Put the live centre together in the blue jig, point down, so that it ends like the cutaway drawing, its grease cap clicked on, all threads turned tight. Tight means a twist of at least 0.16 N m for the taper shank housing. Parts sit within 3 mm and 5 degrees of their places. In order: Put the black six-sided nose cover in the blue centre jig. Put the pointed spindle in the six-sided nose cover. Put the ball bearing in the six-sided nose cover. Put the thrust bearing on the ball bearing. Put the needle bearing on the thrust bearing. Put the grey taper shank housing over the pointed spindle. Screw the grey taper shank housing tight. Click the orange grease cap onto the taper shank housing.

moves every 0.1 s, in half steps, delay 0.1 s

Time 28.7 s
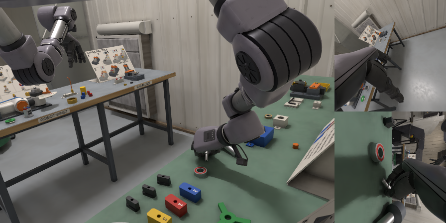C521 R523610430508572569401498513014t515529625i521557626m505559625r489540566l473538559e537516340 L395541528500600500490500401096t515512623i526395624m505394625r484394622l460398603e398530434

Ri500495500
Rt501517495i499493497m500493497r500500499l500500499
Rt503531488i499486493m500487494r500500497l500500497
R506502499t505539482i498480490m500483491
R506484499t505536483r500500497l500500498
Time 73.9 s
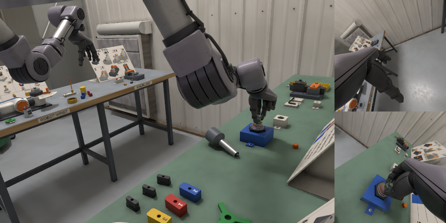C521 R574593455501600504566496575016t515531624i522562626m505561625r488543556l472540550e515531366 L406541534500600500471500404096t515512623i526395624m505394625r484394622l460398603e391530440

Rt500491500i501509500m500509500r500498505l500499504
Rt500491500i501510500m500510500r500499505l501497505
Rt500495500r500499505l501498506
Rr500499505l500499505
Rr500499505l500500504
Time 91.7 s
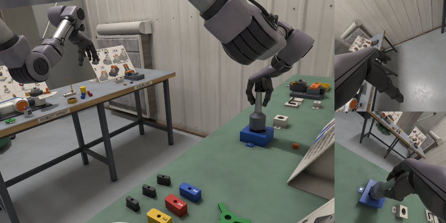C521 R574578455500600500435500576022t515529625i522566626m505566625r489540566l473538560e540514380 L406541534500600500471500404096t515512623i526395624m505394625r484394622l460398603e391530440

Rt500501499i500500499m500495500
Ri500500499m500495500
Rt501510498i499493499m500498499
Rt502523493i499486497m500492496r500501498l500500498
R500500498500506500500t503529489i499483495m500489494r500500497
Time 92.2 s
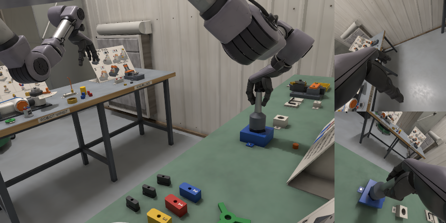C521 R574578455500600500435500576018t515531625i522565626m505562626r489540566l473538560e540514380 L406541534500600500471500404096t515512623i526395624m505394625r484394622l460398603e391530440

R500502500500542500500m500488494r500500497l500500497
R500502500500582500500i499483494r500500497
R498502499500602500500t505529488i499482494m500488494r500500497l500500498
R498502500501606498500t506532486i498481493m500486493r500500497l500500498
R499502502501608498500t507535483i498479492m500484492r500501497l500500498
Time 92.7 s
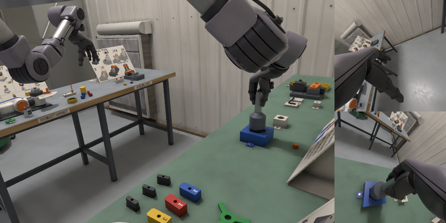C521 R574578455500600499487501599016t513532624i522564626m505562625r489540561l473538556e536517363 L406541534500600500471500404096t515512623i526395624m505394625r484394622l460398603e391530440

R499502502502606500500t507537482i498478491m500483492r500501497l500500498
R499500504502606500500l500501498
R499502504501606498500r500501498l500501498
R499502504501608498500
R501500506500606498500
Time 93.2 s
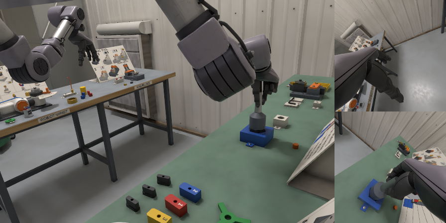C521 R574578455500600500573500568015t513532624i522563626m505561625r488542557l473539553e518530367 L406541534500600500471500404096t515512623i526395624m505394625r484394622l460398603e391530440

R501500506500608498500t508537482i498479492m500484492r500501499l500501499
R501502506500606498500
R501502506500608498500
R503502505498606499500
R503502503498608500500
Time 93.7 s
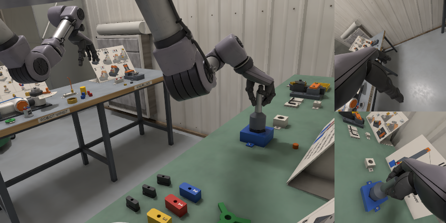C521 R574578455500600501598500479015t512532624i522563626m505561625r488543555l472540551e508532392 L406541534500600500471500404096t515512623i526395624m505394625r484394622l460398603e391530440

R503502503500606500500t510537482l500501499
R502502501500608500500
R502502501500608500500
R502502501498606500500
R502502501498598500500
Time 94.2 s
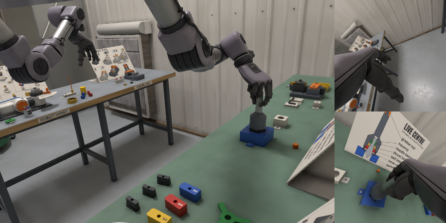C521 R575578455500600501539501408015t513532624i522563626m505562625r488543555l472541551e515517418 L406541534500600500471500404096t515512623i526395624m505394625r484394622l460398603e391530440

R500502500500564500500
R500502500500526500500
hold
hold
Rt508531487i498482494m500486494
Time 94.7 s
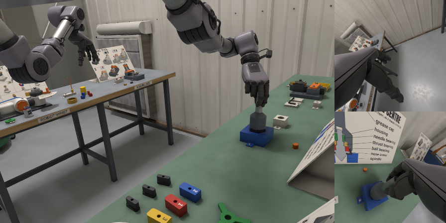C521 R575578455500600500502500400015t514532624i522564626m505562625r488543555l472541551e519508426 L406541534500600500471500404096t515512623i526395624m505394625r484394622l460398603e391530440

Rt503512497i499493498m500495498
Rt500499500i500501500m500501500
hold
Rm500501500
Rt501500500i500501500
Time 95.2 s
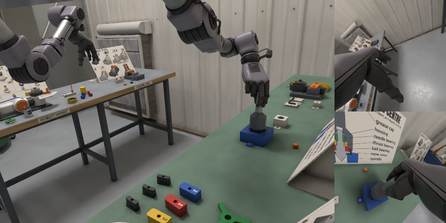C521 R575578455500600500502500400020t513530625i522565626m505564625r488543555l472541551e519508426 L406541534500600500471500404096t515512623i526395624m505394625r484394622l460398603e391530440

Rt501498500i500502500m500501500
Rt501494500i500505500m500505500r500499503l500499502
Ri500503499m500506499r500498506l500499504
Rt501497500r500497507l500499504
R500500500500496500500t501500500i500499500m500501500r500499506l500499505
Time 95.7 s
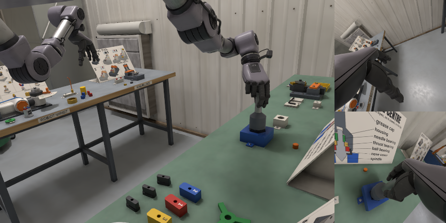C521 R575578455500600500502500400029t514525625i522569626m505569625r488542558l472540553e519507426 L406541534500600500471500404096t515512623i526395624m505394625r484394622l460398603e391530440

R500500500500462500500m500498501r500500504l500499504
R498500500500422500500r500500503l500499504
R493504498498400500500l500499502
R496502499500394500500
R498500500500392500500
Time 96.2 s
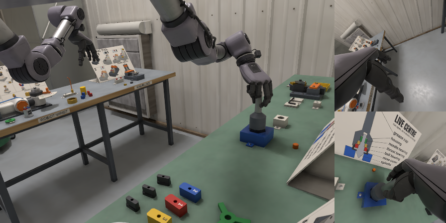C521 R575578456500600500554500416028t515525625i522568626m505569626r489540566l473538559e511524410 L406541534500600500471500404096t515512623i526395624m505394625r484394622l460398603e391530440

R498500499500392498500
R498502499500394498500
R500500498500392500500
R500500498502392500500
R500500498502392500500
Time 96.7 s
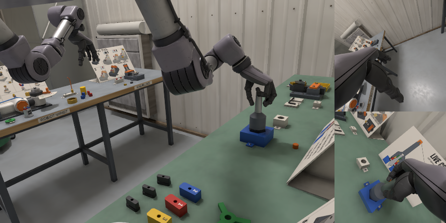C521 R574578456500600499600500497028t515525625i522568626m505568626r489540566l473538559e509533382 L406541534500600500471500404096t515512623i526395624m505394625r484394622l460398603e391530440

R498500499500394502500
R500498500500390502500
R500498500502392501500
R500500498502392501500
R500498498502394501500
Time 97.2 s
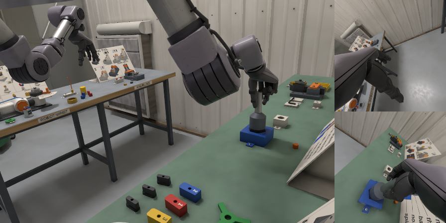C521 R574578455501600499567501574028t515525625i522568626m505568626r489540566l473538559e520529365 L406541534500600500471500404096t515512623i526395624m505394625r484394622l460398603e391530440

R501498498500392502500
R503498497500394502500
R502498501501392504500
R502496501501394504500
R500496502501396504500
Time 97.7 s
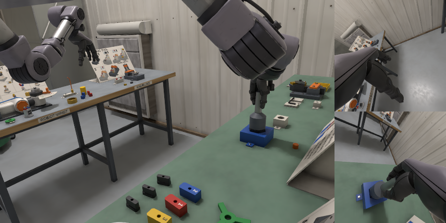C521 R574578455502600499470502595028t515525625i522568626m505568626r489540566l473538559e539515370 L406541534500600500471500404096t515512623i526395624m505394625r484394622l460398603e391530440

R500496502501428504500
hold
R498500499
R498500499500500500500
hold
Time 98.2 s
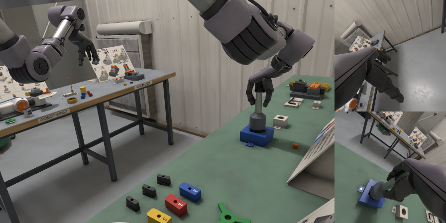C521 R574578455500600500434500576028t515525625i522568626m505568626r489540566l473538559e540514380 L406541534500600500471500404096t515512623i526395624m505394625r484394622l460398603e391530440

hold
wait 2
Rt500504500i500495500m500496500
Rt500506500i499494500m500495500
Ri499493500m500494500
Rt500505500i500498500m500494500
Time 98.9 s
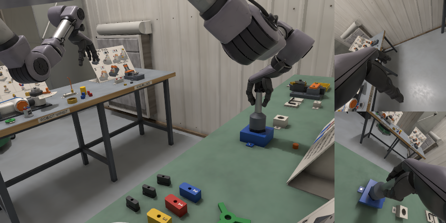C521 R574578455500600500434500576020t515529625i522565626m505564626r489540566l473538559e540514380 L406541534500600500471500404096t515512623i526395624m505394625r484394622l460398603e391530440

Rt500500499i500499499m500494500
Rt501513496i499490497m500495497r500500499
Rt503526490i499483495m500489494r500500497l500500498
Rt503528489i499483494m500488493
R502500500500518500500t503527490r500500497l500500497
R502500500500558498500r500500497
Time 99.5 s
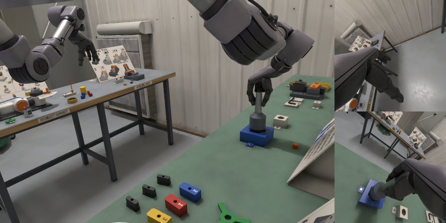C521 R574578455500600500435500576016t515531624i522562626m505561625r489540563l473538557e540514379 L406541534500600500471500404096t515512623i526395624m505394625r484394622l460398603e391530440

R501500498500592498500m500489495l500500498
R498502499500604500500t505531488i499483494m500487494r500500497l500500498
R500502500502608500500t506533485i498481493m500485493l500500498
R500500500502608500500t507536483i498479492m500483492r500501497l500501498
R499500502502608500500l500501498
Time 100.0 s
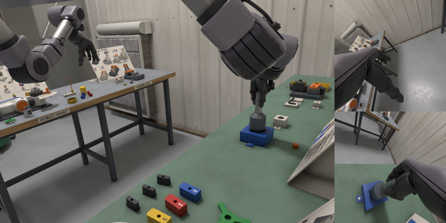C521 R574578455500600499512501599016t514531624i522562626m505562625r489540559l473538554e532521361 L406541534500600500471500404096t515512623i526395624m505394625r484394622l460398603e391530440

R501500504501608498500m500483491r500501498l500501498
R500500502501608498500r500501499
R501500504500608498500
R501500504500610498500r500502499l500501499
R501500504500606498500
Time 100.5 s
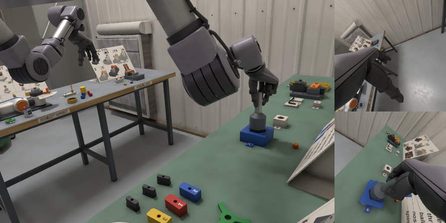C521 R574578455499600500588500547015t514531624i522562626m505561625r488542556l473539552e513532373 L406541534500600500471500404096t515512623i526395624m505394625r484394622l460398603e391530440

R501500504500608498500
R503500503498608499500
R503500503498606500500
R503500503500606500500
R501500504500606498500
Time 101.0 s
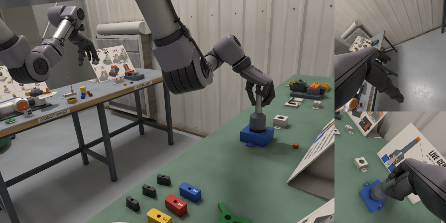C521 R574578455500600501593500463015t513531624i522562626m505561625r488543556l472540551e508531394 L406541534500600500471500404096t515512623i526395624m505394625r484394622l460398603e391530440

R501500504498608500500t509537483
R502500501498606500500
R502500501500604500500
R500500502500588500500
R500500502500550500500
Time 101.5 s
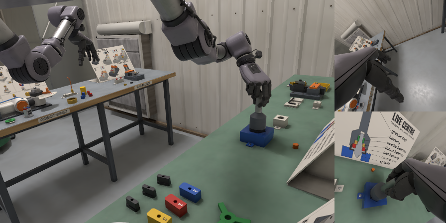C521 R575578455501600500516500401015t513531624i522562626m505562625r488543556l472540551e517511423 L406541534500600500471500404096t515512623i526395624m505394625r484394622l460398603e391530440

R500500502500518502500
Rt510536482
R500500502500500500500
hold
hold
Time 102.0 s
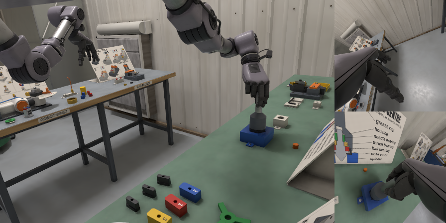C521 R575578455501600500502500400015t515532624i522562626m505562625r488543556l472540551e519508426 L406541534500600500471500404096t515512623i526395624m505394625r484394622l460398603e391530440

Rt505524491i499485495m500489495
Rt501506499i500496499m500497499
Rt499500500i500500499m500501500
Rt500499500i500501500
Rm500501500
Rt501499499i500501500
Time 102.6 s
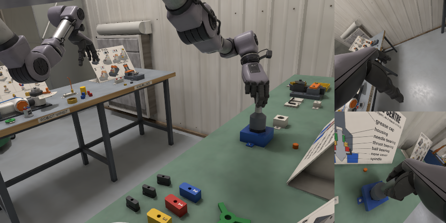C521 R575578455501600500502500400020t514530624i522565626m505564625r488543556l472540551e519508426 L406541534500600500471500404096t515512623i526395624m505394625r484394622l460398603e391530440

Rt500497499i500503499m500502499
Rt500494500i501506499m500506499r500498504l500499503
Rt500496501i500504500r500497506l501498505
Ri500501500r500497507l501498506
R500500500500488500500m500499501r500499506l500499505
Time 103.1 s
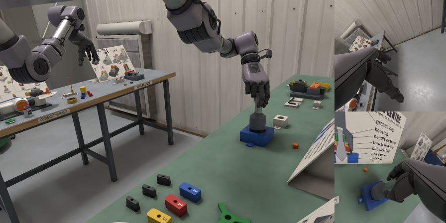C521 R575578456501600500502500400031t514524624i523570626m505570625r489541560l473538555e519508426 L406541534500600500471500404096t515512623i526395624m505394625r484394622l460398603e391530440

R500500500500452500500t501501500
R498502499498416500500r500500502l500500502
R493504498498398500500m500499500r500500501
R496502501500396500500r500500501
R500500500500392500500
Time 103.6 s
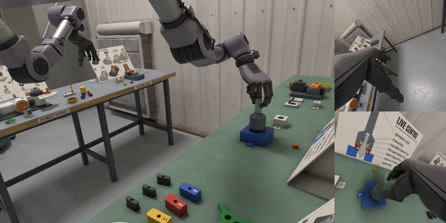C521 R575578456500600500558500419029t515525624i522569625m505569626r489540565l473538559e510525408 L406541534500600500471500404096t515512623i526395624m505394625r484394622l460398603e391530440

R498500499500394500500
R498500499500392500500
R500500498502390500500
R500500498502392500500
R500500498502394500500
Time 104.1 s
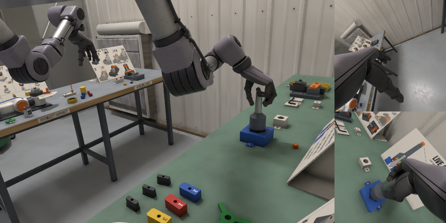C521 R574578455500600499600500501028t515525624i522569625m505569625r489540566l473538559e509533381 L406541534500600500471500404096t515512623i526395624m505394625r484394622l460398603e391530440

R500500500500392500500
R500500498500394502500
R500498498502394501500
R501498498502394501500
R502500500500392502500
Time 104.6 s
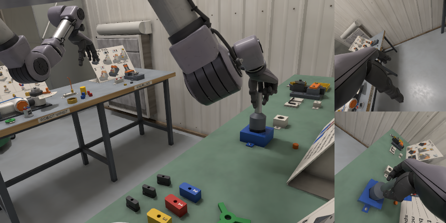C521 R574578455501600499556500583028t515525624i522569625m505569625r489540566l473538559e525526362 L406541534500600500471500404096t515512623i526395624m505394625r484394622l460398603e391530440

R504498499501392504500
R502498500501394504500
R504496499501392504500
R502498501501394504500
R502496501501404504500
